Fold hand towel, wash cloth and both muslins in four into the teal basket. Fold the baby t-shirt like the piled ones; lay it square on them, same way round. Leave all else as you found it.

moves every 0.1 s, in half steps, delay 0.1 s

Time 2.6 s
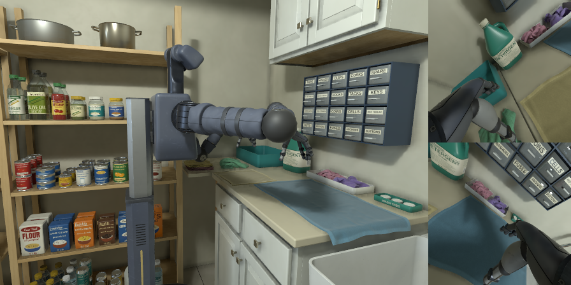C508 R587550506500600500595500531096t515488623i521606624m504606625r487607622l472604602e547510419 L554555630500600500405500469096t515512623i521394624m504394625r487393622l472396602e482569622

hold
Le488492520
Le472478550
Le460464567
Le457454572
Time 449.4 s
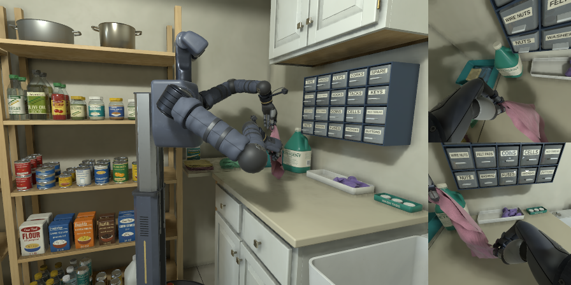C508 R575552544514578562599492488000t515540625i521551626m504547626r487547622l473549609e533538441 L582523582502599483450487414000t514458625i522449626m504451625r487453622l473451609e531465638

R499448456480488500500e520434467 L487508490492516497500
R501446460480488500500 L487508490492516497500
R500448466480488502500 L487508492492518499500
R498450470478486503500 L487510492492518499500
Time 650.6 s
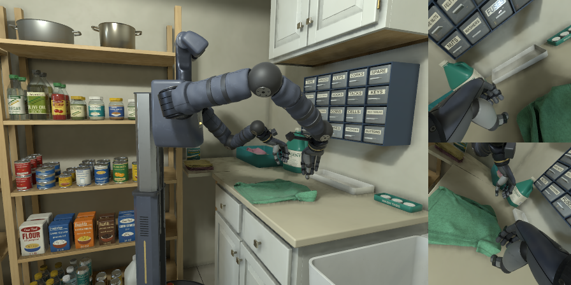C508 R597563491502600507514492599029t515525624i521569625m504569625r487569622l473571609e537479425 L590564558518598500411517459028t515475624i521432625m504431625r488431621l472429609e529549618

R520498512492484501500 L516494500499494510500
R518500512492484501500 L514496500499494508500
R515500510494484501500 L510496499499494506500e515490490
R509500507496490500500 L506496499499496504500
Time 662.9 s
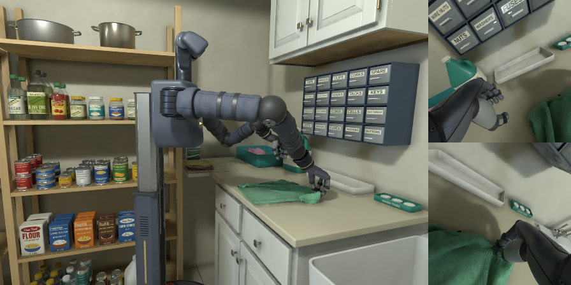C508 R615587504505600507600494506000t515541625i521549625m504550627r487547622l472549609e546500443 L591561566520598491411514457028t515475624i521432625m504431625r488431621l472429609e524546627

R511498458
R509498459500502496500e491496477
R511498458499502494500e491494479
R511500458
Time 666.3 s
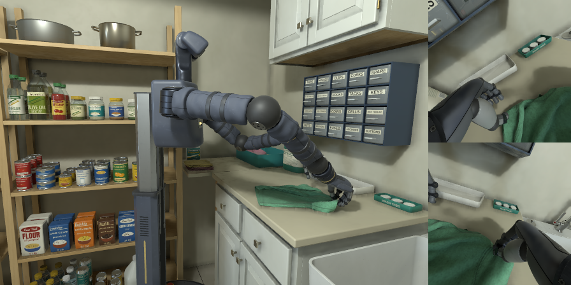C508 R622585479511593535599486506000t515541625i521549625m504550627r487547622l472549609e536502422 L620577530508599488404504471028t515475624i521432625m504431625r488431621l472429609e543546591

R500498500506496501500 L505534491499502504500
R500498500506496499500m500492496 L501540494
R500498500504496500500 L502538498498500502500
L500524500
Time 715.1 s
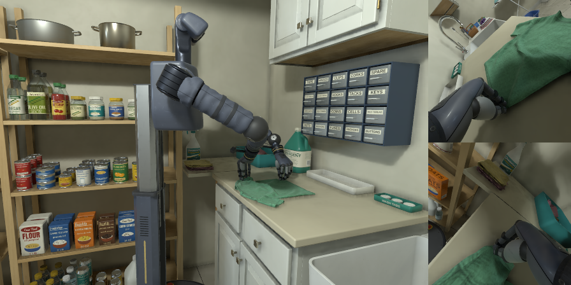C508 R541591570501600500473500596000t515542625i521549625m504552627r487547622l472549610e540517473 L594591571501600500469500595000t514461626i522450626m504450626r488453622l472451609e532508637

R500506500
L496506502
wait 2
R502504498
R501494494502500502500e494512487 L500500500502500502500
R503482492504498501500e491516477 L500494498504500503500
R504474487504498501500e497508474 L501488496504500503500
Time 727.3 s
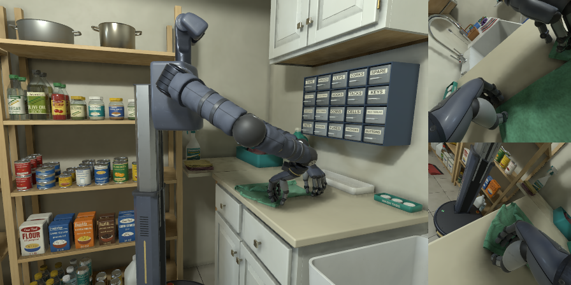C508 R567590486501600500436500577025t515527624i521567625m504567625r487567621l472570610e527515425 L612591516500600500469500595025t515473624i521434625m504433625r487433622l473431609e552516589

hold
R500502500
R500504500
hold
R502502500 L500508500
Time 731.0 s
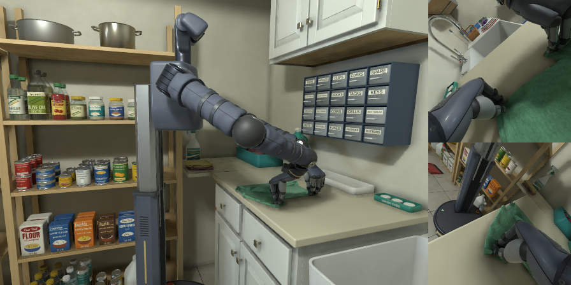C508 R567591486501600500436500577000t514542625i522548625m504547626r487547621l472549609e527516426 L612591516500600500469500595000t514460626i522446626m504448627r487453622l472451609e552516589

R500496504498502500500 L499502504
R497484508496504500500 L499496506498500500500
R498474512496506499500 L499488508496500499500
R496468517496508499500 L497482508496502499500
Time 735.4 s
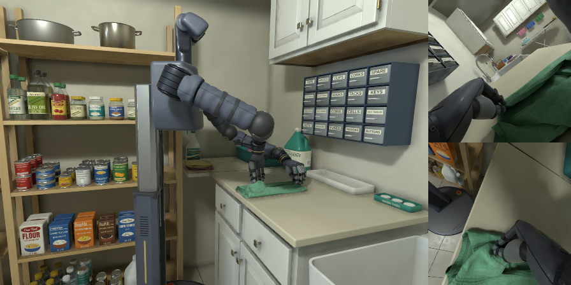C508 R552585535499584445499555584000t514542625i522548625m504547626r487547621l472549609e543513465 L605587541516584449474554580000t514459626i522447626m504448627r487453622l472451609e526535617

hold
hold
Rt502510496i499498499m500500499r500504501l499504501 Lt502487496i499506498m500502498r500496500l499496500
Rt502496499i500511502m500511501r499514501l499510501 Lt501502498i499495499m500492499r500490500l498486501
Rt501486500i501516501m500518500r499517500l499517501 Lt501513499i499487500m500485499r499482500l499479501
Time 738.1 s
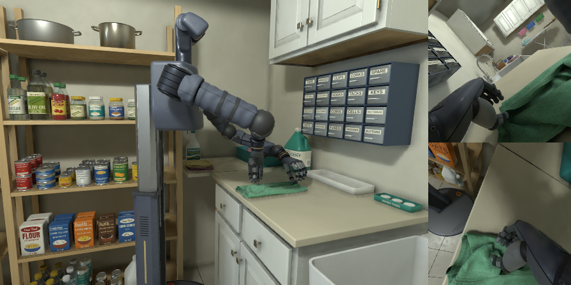C508 R551581537499584445500555584028t515525624i521568626m504568625r488569622l472571609e544511467 L604584544516584449474554580028t515475624i521432626m504431626r488431622l472429609e525533621

R507476491512512499500 L493478521505488505500
R510476485514512500500 L495478523507484507500e493468543
R512476484516512500500 L495478525507484509500
R516478482516514498500 L496478529507484509500
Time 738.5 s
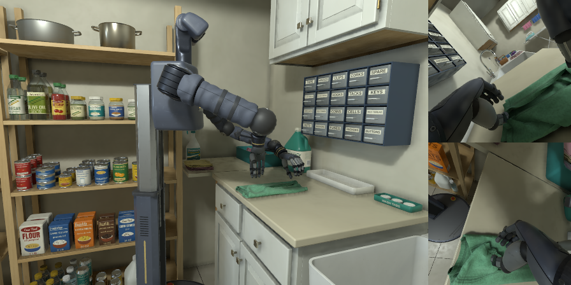C508 R552575536496588453506547588029t515525624i521568626m504568625r488569622l472571609e544510460 L602579549517587454464549580028t515475624i521432626m504431626r488431622l472429609e523528629

R517478478516514498500 L496480529507484509500
R521480473516514500500 L497480527507482509500
R523482473518514500500 L497484525507482511500
R523486473518516500500e486496449 L499486520509482511500
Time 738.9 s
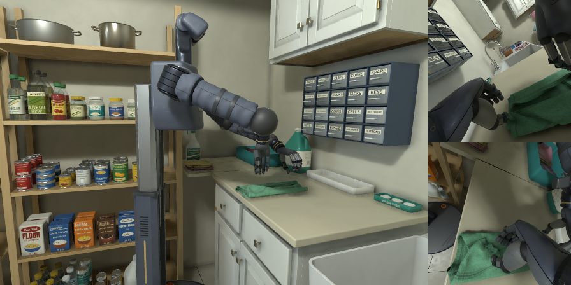C508 R556571532492593465516536592029t515525624i521568626m504568625r488569622l472571609e542510449 L602575555516590461451542577028t515475624i521432626m504431626r488431622l472429609e522519637

R525488475516516500500 L498486518509482511500
R525492477516516500500 L498490514507482509500
R524496479516514500500 L499494512505480509500
R524498481514514498500 L499496508501478510500e511466509
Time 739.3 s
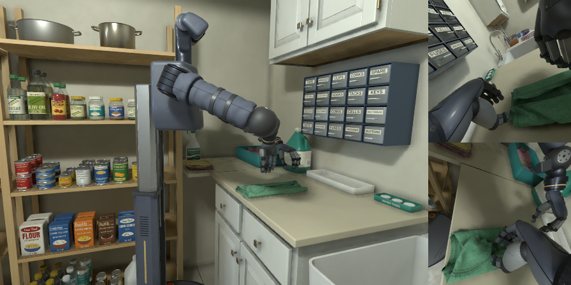C508 R561568527489597478527524593029t515525624i521568626m504568625r488569622l472571609e538510439 L601572560514594468439533572028t515475624i521432626m504431626r488431622l472429609e525509642

R524500483510516499500 L499496504499476510500
R526500483510516501500 L497498504497476510500
R528500482510514501500 L499498506497476508500
R530498484510514501500 L499498506497476508500
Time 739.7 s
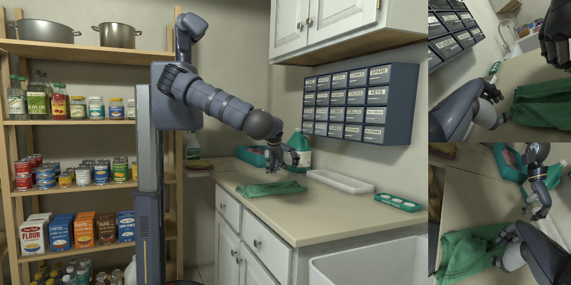C508 R566568524487598488538516591029t515525624i521568626m504568625r488569622l472571609e535511433 L601572561512595471425528560028t515475624i521432626m504431626r488431622l472429609e525506644

R530500484508516501500 L499498504497476508500
R532500484508516499500 L498498502497476508500
R532500484510514499500 L498498502497476508500
R534500486510514501500 L500498504497476508500
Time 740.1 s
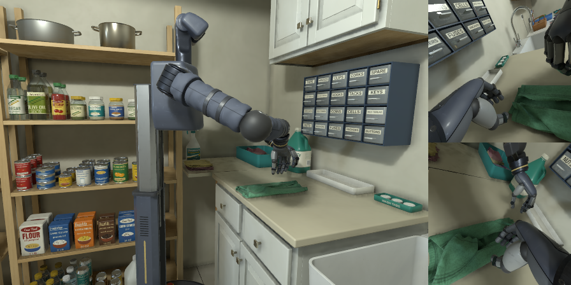C508 R573568521486599497548510587029t515525624i521568626m504568625r488569622l472571609e532512430 L600571562511595470414524545028t515475624i521432626m504431626r488431622l472429609e521511644

R535500488510516501500 L500498504497476508500
R535500490510516499500 L499498504497476508500
R533500492510514499500 L498500502499476508500
R535500492508514501500 L498500502499476508500
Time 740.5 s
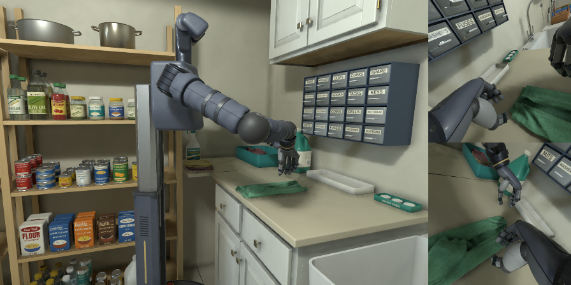C508 R581568518486599506557503582029t515525624i521568626m504568625r488569622l472571609e531514429 L600571563511595470406519528028t515475624i521432626m504431626r488431622l472429609e518516643

R535500494508514501500 L500500502497478508500
R534500498510514499500 L500498500497478508500
R534500500510514499500 L498500500499478508500
R532500502508514501500 L498500500499478506500
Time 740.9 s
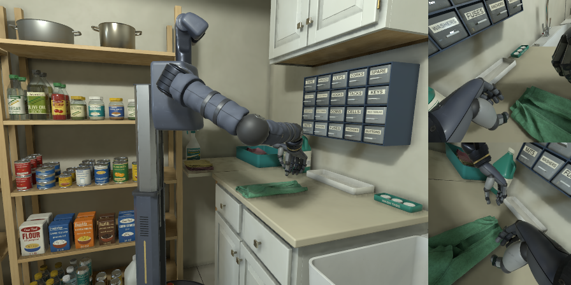C508 R588568517487598514565498576029t515525624i521568626m504568625r488569622l472571609e530515429 L600571563510595470402514511028t515475624i521432626m504431626r488431622l472429609e518519641

R533500504508514501500 L500500500499480506500
R531500506508514499500e507500511 L500500500499484506500
R532502510506514499500 L500500498499490504500
R530504516504512501500 L501502494
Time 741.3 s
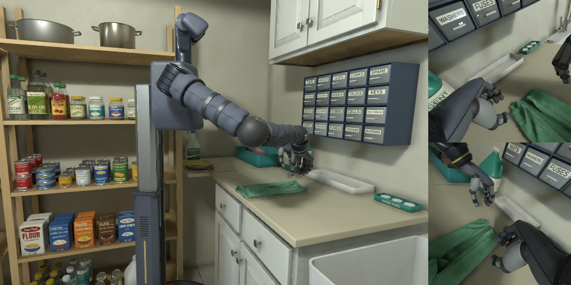C508 R595568519488597522573494568029t515525624i521568626m504568625r488569622l472571609e531516432 L600571564509595471400509496028t515475624i521432626m504431626r488431622l472429609e518522638

R531506520504512501500 L503504494
R530510527504512501500 L503504492500500500500e509500495
R530512529502510502500 L503504490
R528512531502510500500 L503506490
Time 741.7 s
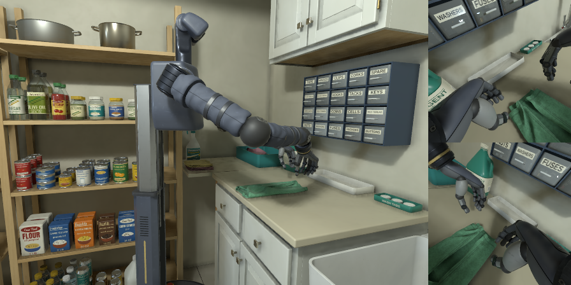C508 R602570523489596526579493561029t515525624i521568626m504568625r488569622l472571609e534517438 L601571562509595470400508494028t515475624i521432626m504431626r488431622l472429609e519523637

R528512531502510500500 L504506487
R524512529502510502500 L504506487
R523510525502510500500 L503506490
R514506516502506500500
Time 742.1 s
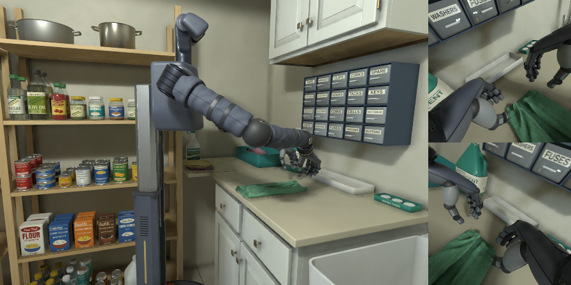C508 R608572530490595528583493555029t515525624i521568626m504568625r488569622l472571609e536518447 L601573560509595470400508494028t515475624i521432626m504431626r488431622l472429609e521524635

L500500496
hold
hold
hold
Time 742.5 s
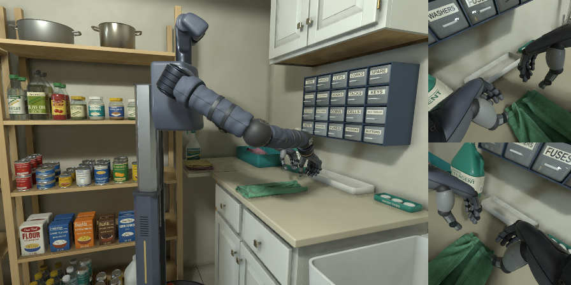C508 R610573532490595529585492553029t515525624i521568626m504568625r488569622l472571609e537519450 L602573559509595470400508494028t515475624i521432626m504431626r488431622l472429609e521525634

hold
R502518502502500500500 L502518500
R505534505 L504536498498500500500
R505544505502500502500 L505544495496498499500
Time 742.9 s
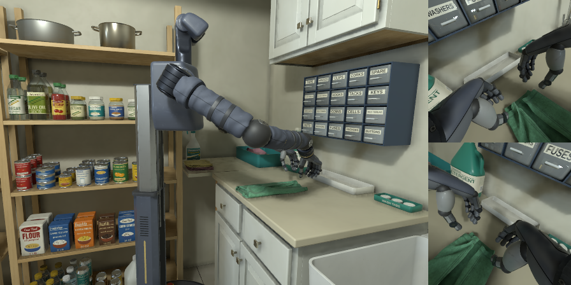C508 R610576532491595530585492553029t515525624i521568626m504568625r488569622l472571609e537519450 L602576558509595470400508494028t515475624i521432626m504431626r488431622l472429609e521525634

R505542505504500501500 L507542495
R503542506504500500500 L505542495498500498500
R503538506504500500500 L506538497
R502524502 L502524498498500500500
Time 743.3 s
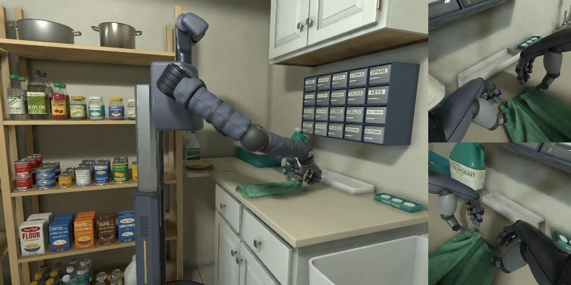C508 R611585534490594532585491553029t515525624i521568626m504568625r488569622l472571609e536523455 L603585557510594468401509494028t515475624i521432626m504431626r488431622l472429609e519530631

hold
hold
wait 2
R500500500
L500502500
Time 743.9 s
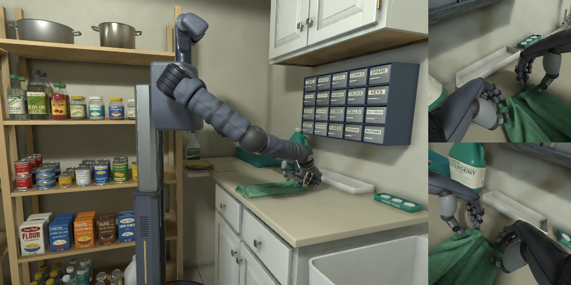C508 R611587534490594533585491552029t515525624i521568626m504568625r488569622l472571609e535525457 L604587557510594467401508494028t515475624i521432626m504431626r488431622l472429609e519531630

R500502502 L502506498
L501508496
L500506496
L500506498
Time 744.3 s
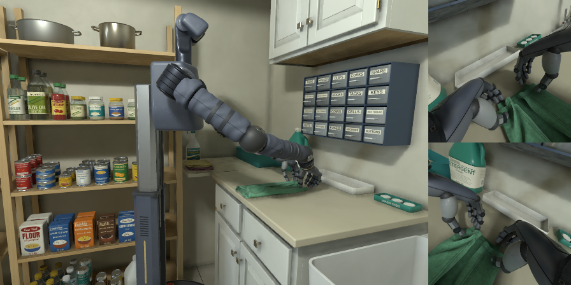C508 R611587534490594533585491552029t515525624i521568626m504568625r488569622l472571609e535525458 L604588557510594467401508494028t515475624i521432626m504431626r488431622l472429609e519531629

R498502500 L500506498
L500506498
R498502500 L500506498
R500502500 L500506498
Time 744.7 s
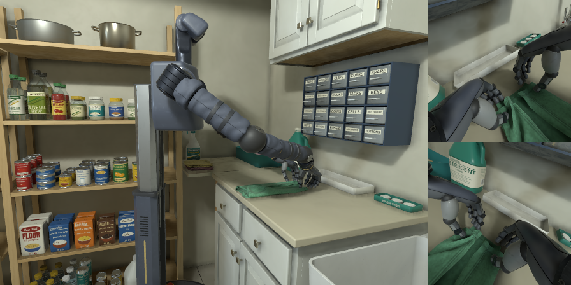C508 R611587534490594533585491552029t515525624i521568626m504568625r488569622l472571609e535525458 L604589556510594467401508494028t515475624i521432626m504431626r488431622l472429609e519532628

L500506498
R500502500 L502506498
L502506498
R500502502 L500506498t500501500
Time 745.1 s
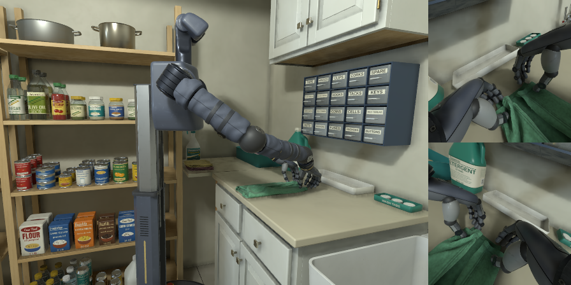C508 R611588534490594533585491552029t515525624i521568626m504568625r488569622l472571609e535525458 L604590556510594467401509494028t515474624i521432626m504431626r488431622l472429609e519533627

hold
Lt499501500
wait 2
R500502500 Lt499502501
R500504500
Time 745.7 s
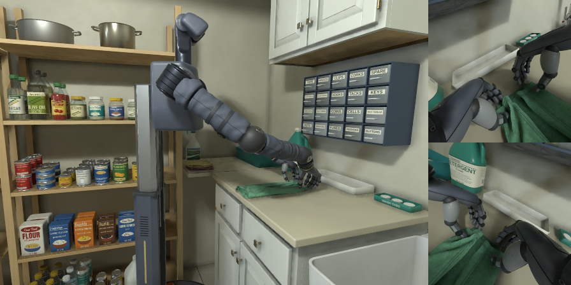C508 R611588534490594533585491552029t515525624i521568626m504568625r488569622l472571609e535525459 L604590556510594467401508494028t515474624i521432626m504431626r488431622l472429609e519533627

R500504502
R500504502 Lt499502500
R500504502
R500504502 L500508498
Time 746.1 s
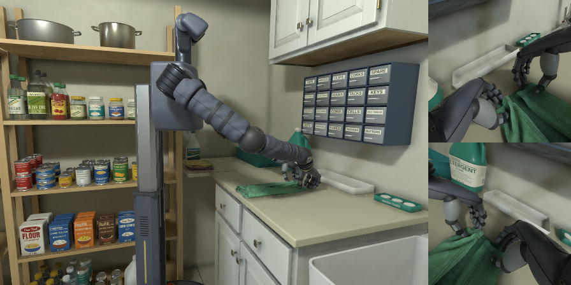C508 R611589535490594533585491552029t515525624i521568626m504568625r488569622l472571609e535525459 L604590556510594467401508494028t515474624i521432626m504431626r488431622l472429609e519533627

R500504500
R500504500 L498506500
hold
Lt499503501
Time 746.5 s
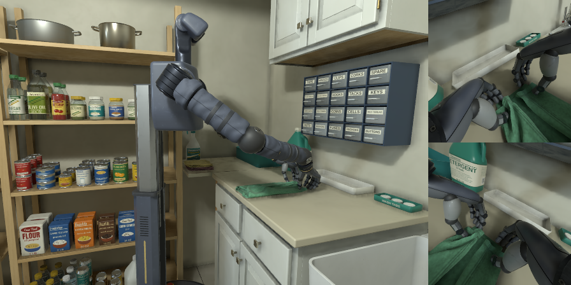C508 R611590535490594533585491552029t515525624i521568626m504568625r488569622l472571609e535526460 L604590556510594467401508494028t515474624i521432626m504431626r488431622l472429609e519533627

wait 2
Rt500505500i500494500m500495500r500495500l500495500 Lt500496500i500507500m500506500r500505500l500505500
R502504500 Lt500495500
Rt500505500i500494500m500494500r500495500l500495500 Lt500495500i500507500m500506500r500505500l500505500
R500504502t500504500i500494500m500494500r500495500l500495500 L500508500t500495500i500507500m500506500r500505500l500506500
Rt500504500i500494500m500494500r500495500l500495500 Lt499496500i500507500m500506500r500505500l500506500
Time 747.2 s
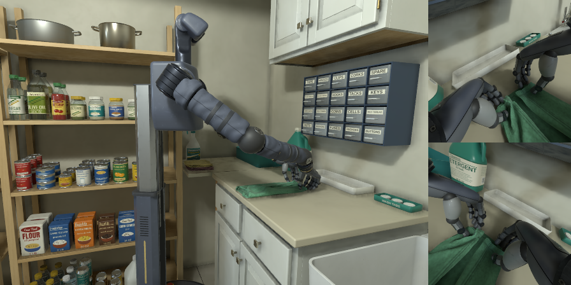C508 R611590535490594533585491552019t515529624i521563626m504563626r488564622l472566609e534526460 L604590556510594467401509494017t516470625i521438626m504437626r488435622l472434609e519533627

Rt500504500i500494500m500494500r500495500l500495500 Lt499495500i500508499m500506500r500506500l500506500
R500504500t500504500i500494500m500494500r500495500l500495500 Lt499495500i500508499m500506500r500506500l500506500
Rt500505500i500494500m500494500r500495500l500495500 Lt499494500i500507499m500506500r500506500l500506500
R500506500t500505500i500493499m500494499r500495500l500495500 Lt499494499i500506499m500506499r500506500l500506500
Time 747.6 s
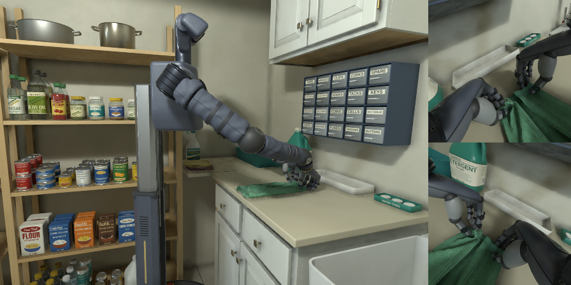C508 R611590535490594533585490552008t515533625i521556626m504556626r488558622l472560609e534526460 L604590556511594467401509494005t516466625i521447626m504444626r488440622l472442610e519533627

Rt499505500i500493499m500494500r500495500l500495500 Lt500493500m500507499r500506500l500506500
Rt499506500m500494500r500495500l500495500 Lt500492499m500507499r500506500l500506500
Rt500508499r500495500l500494500 Lt500491497i499505498m500503498r500508500
Rt500507498i499497499m501497499r500494500 Lt501485495i499509497m500505497
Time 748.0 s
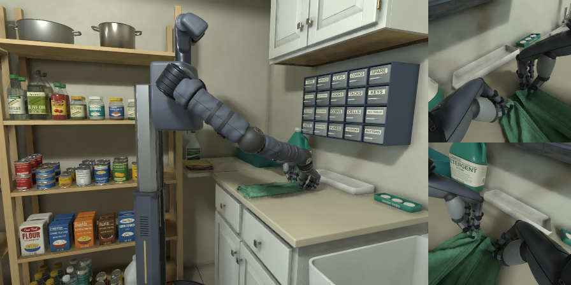C508 R611590535491594533585490552000t515535626i522550625m504550626r488552622l472553609e534526460 L604590556511594467401509494000t515464626i522450626m504449627r488447622l472449610e519533627

Rt501514496i499494498m501496498r500496500 Lt502480493i499512496m501506497
Rt501519494i499491497m501494497 Lt502481493
Rt502521493i499490496
Lm500506497
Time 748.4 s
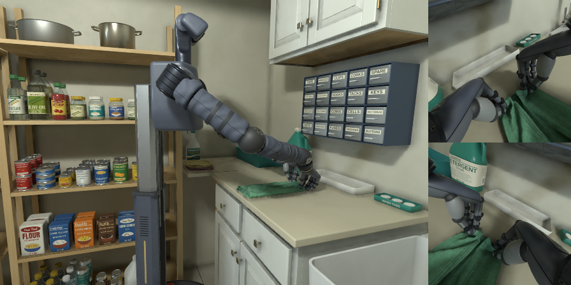C508 R611590535490594533585490552000t515537626i522549625m504549626r488547622l472549609e535526460 L605590556511594468401509494000t514461625i522454624m504449626r488453622l472451610e519533627

hold
hold
hold
hold
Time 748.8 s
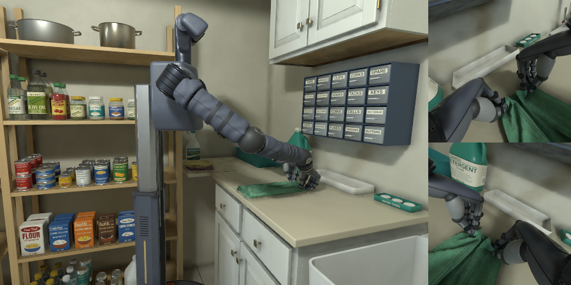C508 R611590535490594533585490553000t515537626i522549625m504549627r488547622l472549609e535526460 L605590556511594468401509494000t514460624i522455624m504449626r488453622l472451610e519533627

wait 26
R496494497 L492498501
R493484493500500500500 L488486499500500500500
R491474491t501517494i498491496 L488474499
R489468489t501513496i498494498m500495498 L486468500500500498500t502488496i498503498m501505497
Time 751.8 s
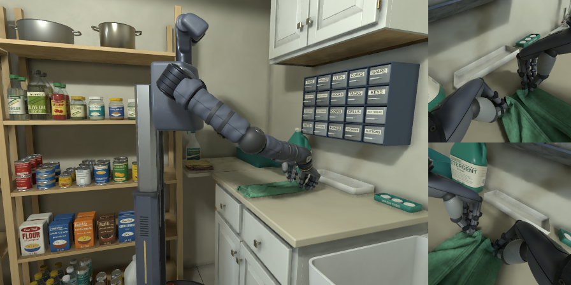C508 R610588534490594533585490553000t515538626i522549625m504549627r488547622l472549609e534526458 L603588556511594468401509494000t514460624i522455624m504449626r488453622l472451610e519533628

R487466490500500498500t501511497 L484468500t502492498i498502499m500504498
R485468492 L484468498500500498500
R485470492502500498500 L483468496502500498500
R483470492 L481470494501500496500
